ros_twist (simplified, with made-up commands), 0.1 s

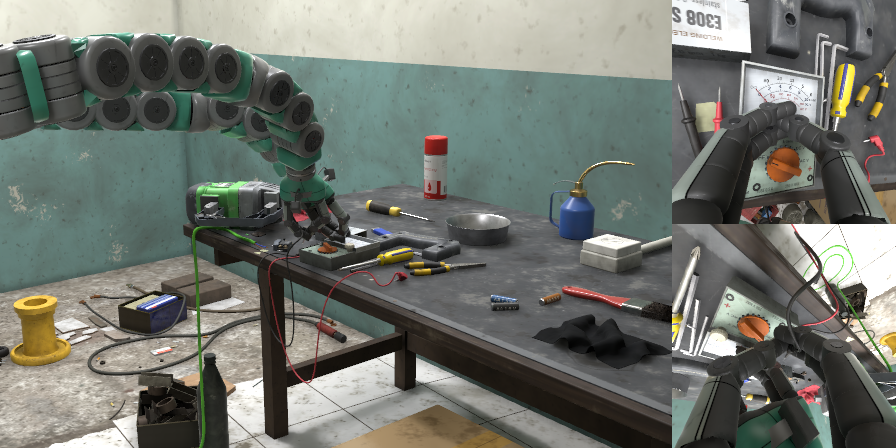R 884 13 73, 27 28 -92, -72 69 0, 0, tips 0 -4 141, 12 -2 142, -12 12 148. L 977 13 50, 47 -25 -85, 12 -93 34, 0, tips 0 -4 140, 12 4 143, -12 5 142. Camera -93 -1377 530, 58 77 -25, 79 -61 -1

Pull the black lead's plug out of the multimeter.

right_twist: {linear: {x: -0.002, y: 0.007, z: 0.002}, angular: {x: 0.00, y: 0.00, z: 0.00}}
right_gripper: {position: 0.000}
right_thumb: {thumb_x: 0.000, thumb_y: 0.000, thumb_z: 0.000}
right_index: {index_x: 0.000, index_y: 0.000, index_z: 0.000}
right_middle: {middle_x: 0.000, middle_y: 0.000, middle_z: 0.000}
left_twist: {linear: {x: 0.004, y: 0.009, z: 0.000}, angular: {x: 0.00, y: 0.00, z: 0.00}}
left_gripper: {position: 0.000}
left_thumb: {thumb_x: 0.000, thumb_y: 0.000, thumb_z: 0.000}
left_index: {index_x: 0.000, index_y: 0.000, index_z: 0.000}
left_middle: {middle_x: 0.000, middle_y: 0.000, middle_z: 0.000}
